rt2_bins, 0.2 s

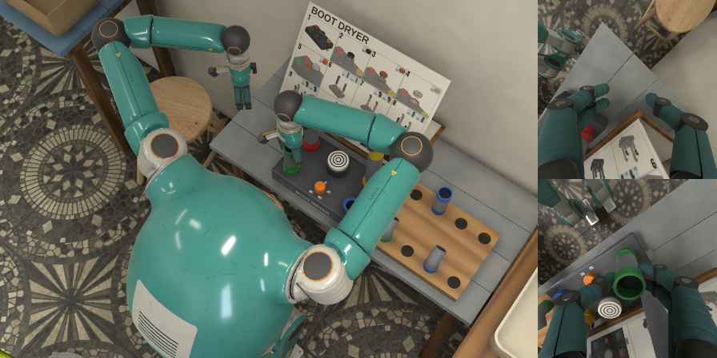R 346 75 156, 2 3 -100, 49 87 4, 27, tips 0 -22 144, 12 22 145, -12 23 146. L 411 288 152, 0 -1 -100, 76 65 -1, 50, tips 0 34 145, 12 -33 146, -12 -33 147. Base. Camera -291 -485 1701, 31 32 -89, 63 -77 -6

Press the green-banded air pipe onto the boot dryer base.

0 128 128 125 128 128 128 230 128 129 127 128 128 128 128 129 129 128 128 128 128 128 128 154 128 128 128 128 128 128 128 128 128 128 128 128
